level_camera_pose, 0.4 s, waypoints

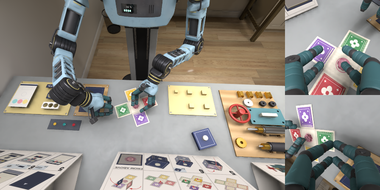R -152 574 260, 40 91 14, -85 42 -30, 0, tips 19 -5 131, 19 8 131, -19 6 131, -19 -6 131. L -15 603 289, -45 69 -56, -78 0 62, 35, tips 19 25 131, 19 -26 131, -19 -26 131, -19 26 131. Base. Camera 1445, 0 87 50, 100 0 0
R462644315540591514415542470000t500500500i500500500m500500500r500500500 L496651322455569444422500562035t500500500i500500500m500500500r500500500 B500500500

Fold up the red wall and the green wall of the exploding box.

Rt500503499i500496498m500496498r500504498 L497649322456571445420497560026t500495500i500505500m500505500r500495500
